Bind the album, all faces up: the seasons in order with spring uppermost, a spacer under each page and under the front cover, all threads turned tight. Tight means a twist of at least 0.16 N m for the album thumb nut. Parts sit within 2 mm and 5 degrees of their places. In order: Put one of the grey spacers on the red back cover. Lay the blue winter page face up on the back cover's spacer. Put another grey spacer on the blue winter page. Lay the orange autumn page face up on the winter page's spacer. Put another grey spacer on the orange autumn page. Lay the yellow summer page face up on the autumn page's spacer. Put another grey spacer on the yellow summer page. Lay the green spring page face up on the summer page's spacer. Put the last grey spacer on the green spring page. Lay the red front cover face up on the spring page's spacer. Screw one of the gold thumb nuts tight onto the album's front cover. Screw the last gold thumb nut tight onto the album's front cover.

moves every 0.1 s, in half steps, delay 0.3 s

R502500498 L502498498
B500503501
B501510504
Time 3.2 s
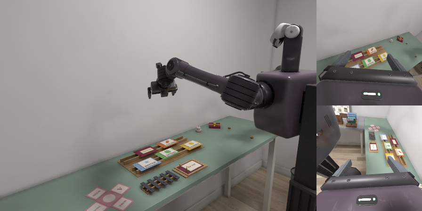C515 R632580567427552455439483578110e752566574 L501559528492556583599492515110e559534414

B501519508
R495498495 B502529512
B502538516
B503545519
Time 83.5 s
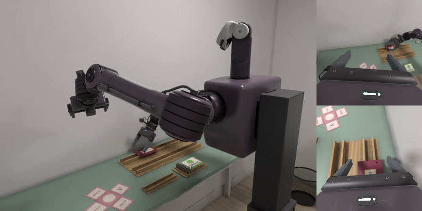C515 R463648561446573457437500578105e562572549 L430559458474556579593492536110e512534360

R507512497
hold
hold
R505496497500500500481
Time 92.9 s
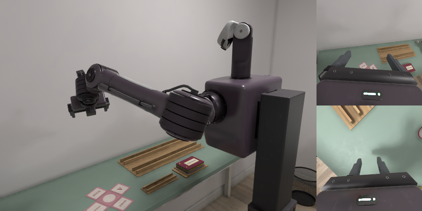C515 R599642616484598493493506600046e656556566 L430559458474556579593492536110e512534360

R547496564506510489500e443484522 Le498496500
R531498542503506492500
R518498522503504494500
hold
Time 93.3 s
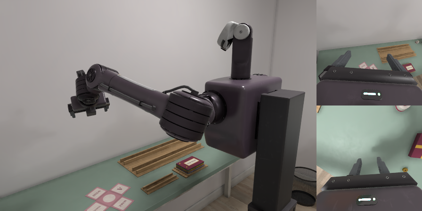C515 R616642637497600498506502600046e642552573 L430558459474556579593492536110e512534360

R502500498
hold
hold
B504495499
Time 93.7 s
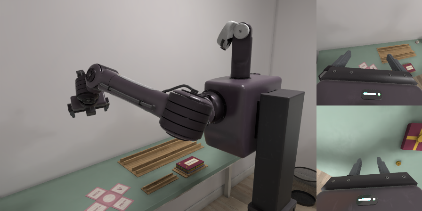C515 R619643642500600499508501600046e639552574 L430559459474556579593492536110e512534360

B512484496
B521471492
B527461490
B530456489
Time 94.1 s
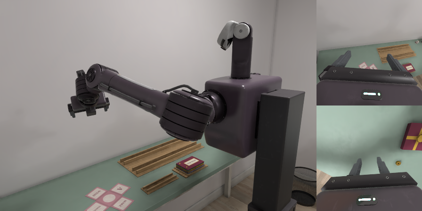C515 R620642643500600500508500600046e640553577 L430559459474556579593492536110e512534364

B531457489
B527463490
B520472493
B511484496
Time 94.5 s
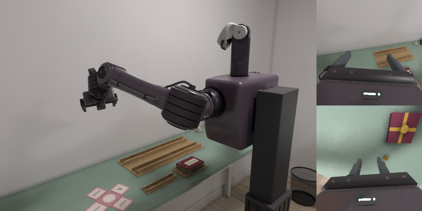C515 R630643660500600500511500599046e647553591 L436559483476556579594492533110e515534381

hold
hold
hold
hold
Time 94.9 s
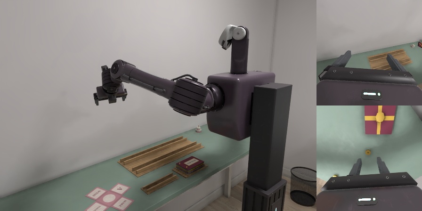C515 R640643675500600499513501599046e656552605 L441558502478556580595493531110e518534398

hold
hold
hold
hold
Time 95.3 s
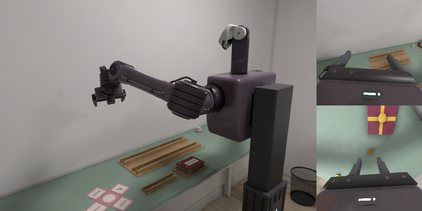C515 R639642673500600500513500599046e655552605 L440559499478556580595492531110e518534398

hold
hold
R498516498
R498532498
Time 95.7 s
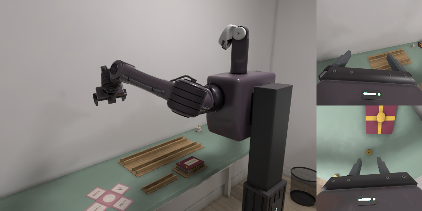C515 R639643674500600500513500599046e655552605 L441558501478556580595492531110e518534398

R500538498
R501534496
R499520496
R499506496
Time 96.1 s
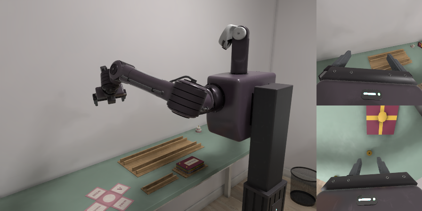C515 R639647674500600500513500599046e654555605 L440559501478556580595492531110e517534398

hold
hold
hold
hold
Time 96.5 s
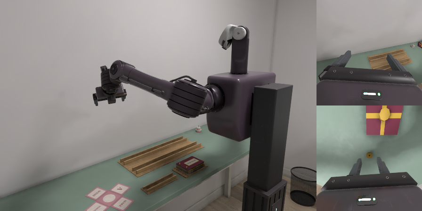C515 R639651674500600500513500599046e653556605 L441559501478556580595492531110e518534398

hold
hold
R499498496
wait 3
R500516498
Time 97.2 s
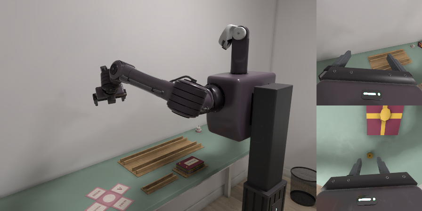C515 R638651673500600500513500599046e654556605 L441559501478556580595492531110e517534398

R498534500
R498542500
R500542498
R502532498
R502520498500500500471
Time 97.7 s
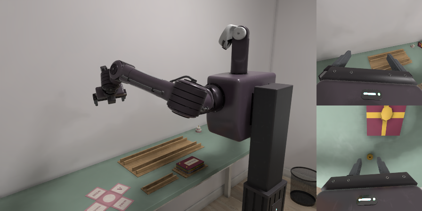C515 R638655673500600500513500599046e652558606 L441559501478556580595492531110e517534398

R500508498
R501502496
hold
hold
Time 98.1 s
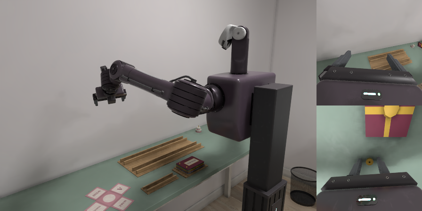C515 R638663674500600499513501599046e648563606 L441559501478556580595492531110e518534398

hold
R503496496
R503474496
R500448498500500500494
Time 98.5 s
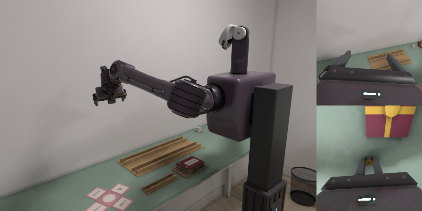C515 R638663674500600500513500599022e648563606 L441559501478556580595492531110e517534398

R499424496
R494412489500498500500
R477430469500490500500
R459460448500480500500
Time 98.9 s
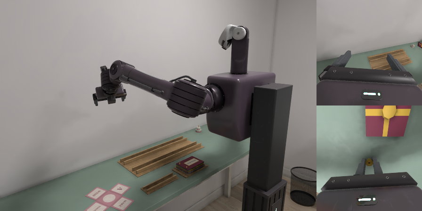C515 R638656674500600500513500599022e653557605 L441559501478556580595492531110e518534398

R440484428500474500500
R426494413500468500500
R422498406498466500500
R420498406498464502500
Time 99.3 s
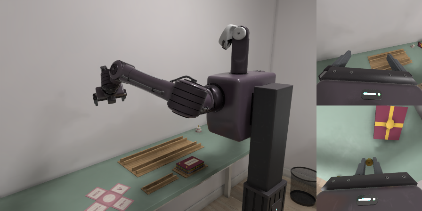C515 R633644668500600500505500600022e660552603 L441559501478556580595492531110e518534398

R420500406498464502500e496494501
R420500406500466500500
R422500406500466500500
R422500404498464502500
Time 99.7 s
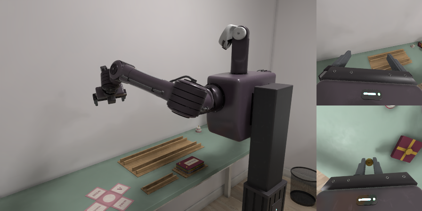C515 R616643648500600500480500598022e666551600 L440559501478556580595492531110e517534398

R422498406498464502500
R421498408500466500500e447494521
R422500406500466500500
R422498406500464500500e427488521
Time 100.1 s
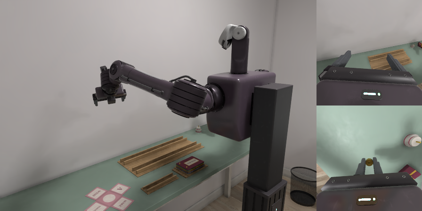C515 R597643628500600500454500589022e662551602 L440559501478556580595492531110e517534398

R421498408500464502500e413480519 Le498490502
R423500409500466500500e408484516
R424500407498466500500
R424500407498466500500
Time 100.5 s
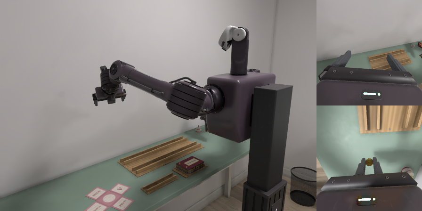C515 R579643607500600500432500573022e648549607 L440559501478556580595492531110e517535398

R423498409500466502500e390486490
R423498409500466502500e386478479
R423498409500464502500e388486469
R423500409500464500500e388502459
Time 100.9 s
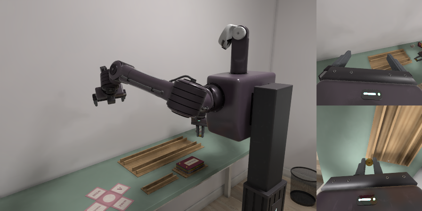C515 R559643585501600500413501550022e619546608 L440559501478556580595492531110e518534398

R423498409500466500500e393506452
R423498409500466502500
R423498409500464502500
R423498409500466502500e408484422
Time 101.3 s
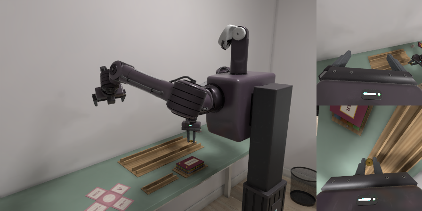C515 R543643567501600500404501527022e600545602 L440559500478556580595492531110e518534398

R428498414500468500500e418476416
R437498423500470500500
R455498443500478502500
R472498464500486502500
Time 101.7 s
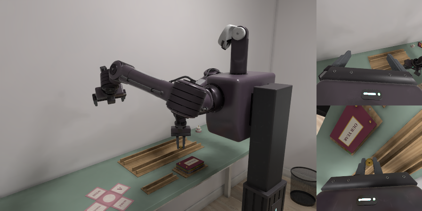C515 R523643545500600500400500498022e574543583 L440559501478556580595492531110e518534398

R489498484
hold
hold
hold
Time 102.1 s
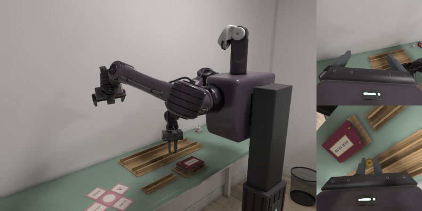C515 R513643533500600500401500483022e567543574 L440559500478556580595492531110e518534398

hold
hold
R504500501
hold
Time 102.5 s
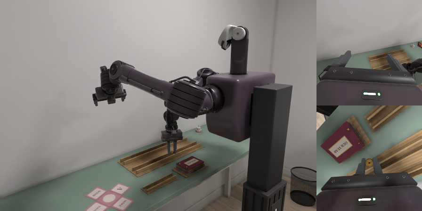C515 R514643533500600500401500483022e567543574 L440559501478556580595492531110e518534398

hold
R504498501
hold
hold
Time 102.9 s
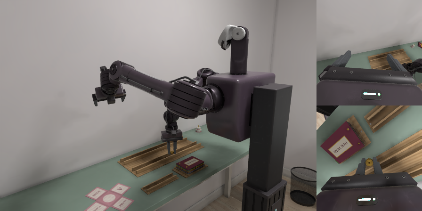C515 R514643533500600500401500483022e568543574 L440559501478556580595492531110e518534398

B497502495
B489509482
B478519464
B468528449
B463532442
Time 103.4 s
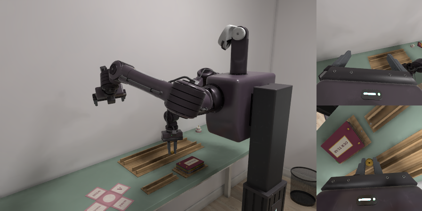C515 R514643534500600500401500485022e568543574 L440559502479556580595492530110e517534398

B464531443
B470526451
B479518465
B491508484
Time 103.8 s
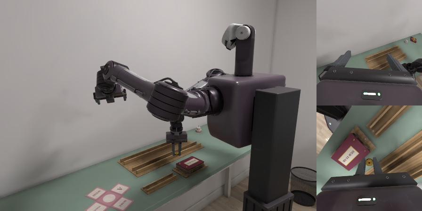C515 R521643525500600501400500502022e581543555 L443558506494555583599492513110e500534392

hold
hold
hold
hold
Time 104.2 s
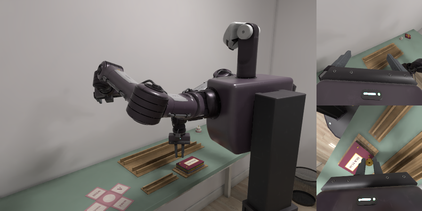C515 R523643523500600500400500509022e586543549 L444559510499556583600492506110e492534391

hold
hold
hold
hold
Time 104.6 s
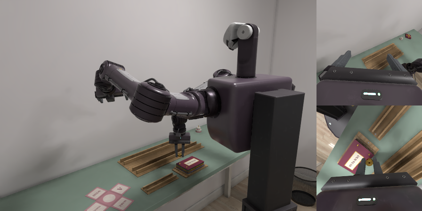C515 R523643524500600500400500509022e586543550 L444559510499556583599492506110e493534392

hold
R504506501
R504512499
R504510499
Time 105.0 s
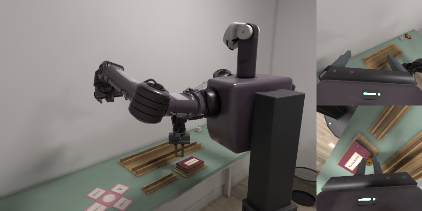C515 R523643523500600500400500509022e586543549 L444559510499556583599492507110e493534391

hold
R502500500
hold
hold
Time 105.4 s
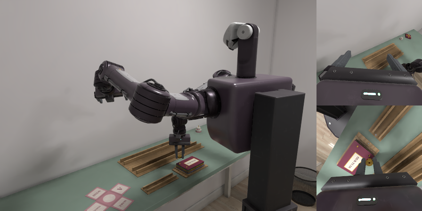C515 R523645524500600500400500509022e586544549 L444559510499556583599492506110e493534391

hold
R503508494
R502516490
R501518492
R503518496
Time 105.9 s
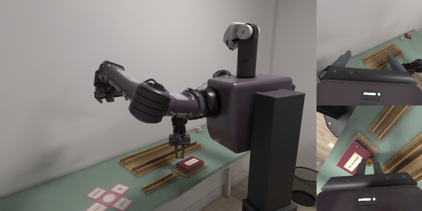C515 R523646524500600500400500509022e585544549 L444559510499556583599492506110e493534391

R504516499
R504512501
R502508500
R502506498
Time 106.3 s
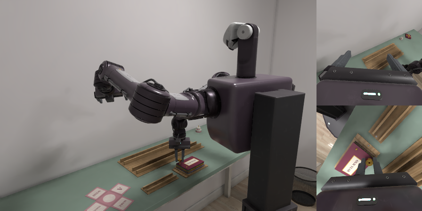C515 R523650522500600500400500509022e584547548 L444559510499556583599492507110e493534391

R502506498
R502504498
R502502498
hold
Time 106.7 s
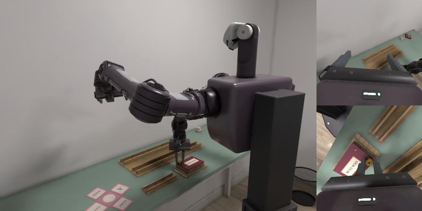C515 R523653523500600500400500509022e584549548 L444559510499556583599492506110e493534391

hold
hold
R502500500500546500506
R502500500500592500500
R502502500500606502500
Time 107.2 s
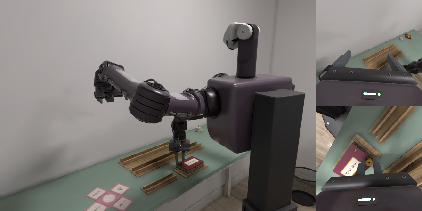C515 R523653523500600500400500509022e584549548 L444559510499556583599492506110e493534391

R502502500502606502500
R502500500502608500500
R502500500500608500500
R502500500500608502500e502522500
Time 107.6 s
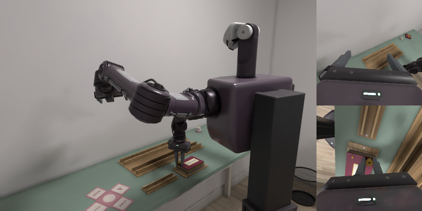C515 R523653523500600500420500559022e585554550 L444559510499556583599492506110e493534391

R502500500500608502500e502512500
R502500500500608500500e495500495
R504500501500608500500e493502495
R504500501500608500500e496500497
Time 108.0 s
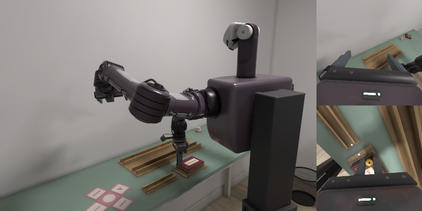C515 R523653523500600500489500599022e587561551 L444559510499556583599492506110e493534391

R504500501502608500500e498498498
R504500499502608500500e500504498
R504500499500608502500e500502500
R504500499500608502500e500502500
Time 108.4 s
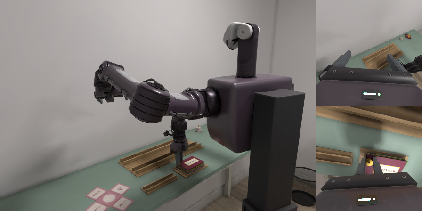C515 R523653523500600500566500575022e587561551 L444559510499556583599492506110e493534391

R504500499500608500500e496500497
R504500499500608500500e496500497
R504500499500608500500e496498497
R505500497500608500500e498498498
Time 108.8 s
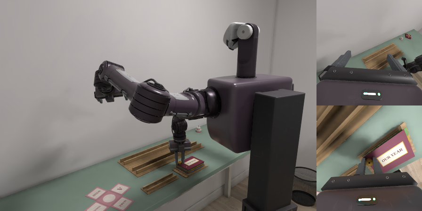C515 R524654524500600500600500492022e587561551 L444559510499556583599492506110e493535391

R503500496502608500500e497504495
R503500496500608500500e498498498
R503500496500608502500e500498500
R503500496500608502500e494498497
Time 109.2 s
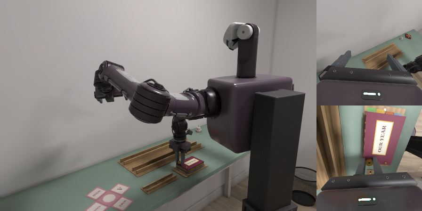C515 R524654523500600500562500421022e587561551 L444559510499556583599492507110e493534391

R503500496500608500510
R501500496500608500500
R502500498500594500500
R502500500500516500500
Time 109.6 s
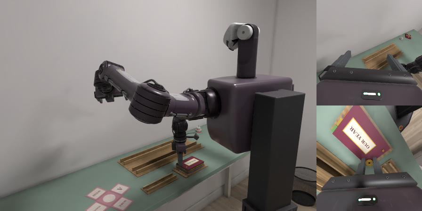C515 R524654523500600500494500400022e587560551 L444559510499556583599492507110e493535391

R502500500500434500500e491478496
R502498500500398502500
R504498501500390502500
R504498501500390500500e491464494
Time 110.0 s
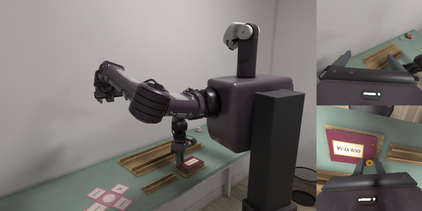C515 R524654523501600500445500417032e588565551 L444559510499556583599492506110e493534391

R502498500500392500500
R500498500500392500500
R500498498500390500500
R502496498500390500500e486462485
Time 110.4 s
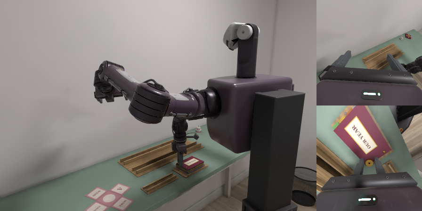C515 R524654523500600500522500402032e587558551 L444559510499556583599492507110e493535391

R502498500500392500500e490470490
R502498500500392500500e493488493
R502498498500392500500e495498495
R502498498500392500500e498504500
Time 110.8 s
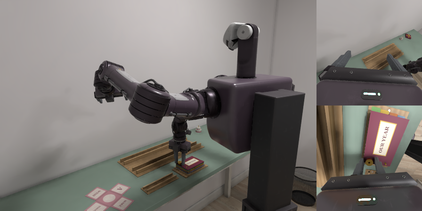C515 R524654523500600500592500460032e584548548 L444559510499556583599492506110e493535391

R500498498500392500500e498506500
R500500498500392500500e495498495
R502498498500390500500e495496495
R503496496500390500500e500502500
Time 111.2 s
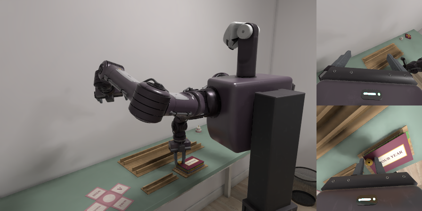C515 R523653523500600500591500541032e584549548 L444559510499556583599492507110e493534391

R503498496500392500500e500502500
R502498498500392500500e496502497
R502498500500390500500e496500497
R504500499500390500500e498498498
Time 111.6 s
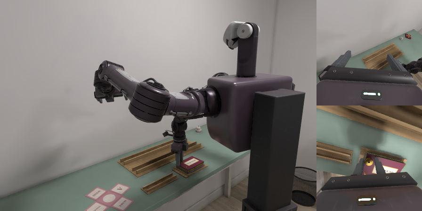C515 R523653523500600500541500591032e583548548 L444559510499556583599492507110e493534391

R504498499500392500500e498498498
R502496498500392500500e500502500
R502498498500390500500e498504498 Le498494502
R504498499500390500500e493496493
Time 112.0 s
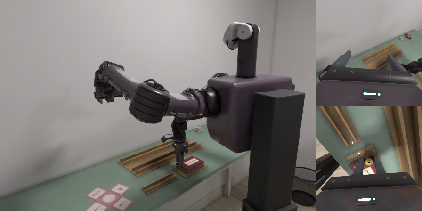C515 R523654523500600500459500591032e583548548 L444559510499556583599492506110e493535391

R504498501500392500487e490484488
R504500499500392498500e492490490
R502498498500398500500e495504495
R502498500500438500500
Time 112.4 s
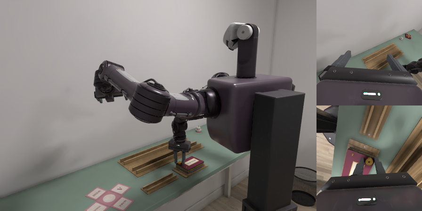C515 R523653523500600500402500521032e583546547 L444559510499556583599492506110e493534391

R504498501500480500500e500504500
hold
hold
R502498498500500500496
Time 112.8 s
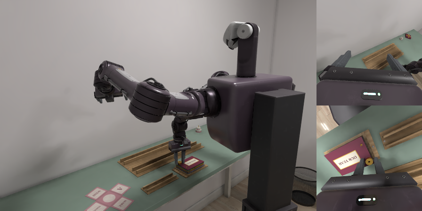C515 R523653523500600500406500465022e583546547 L444559510499556583599492507110e493534391

hold
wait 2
R502498498500546500500
R502500498500592500500
R502498498500608502500
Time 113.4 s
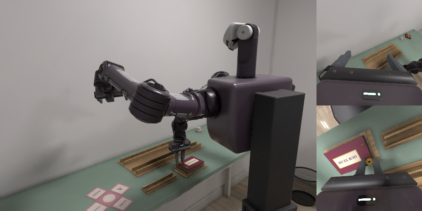C515 R523653523500600500407500463022e583546547 L444559510499556583599492506110e493534391

R502498500502608502500
R502500500500608500500
R502500498500608500500
R502498498502608502500
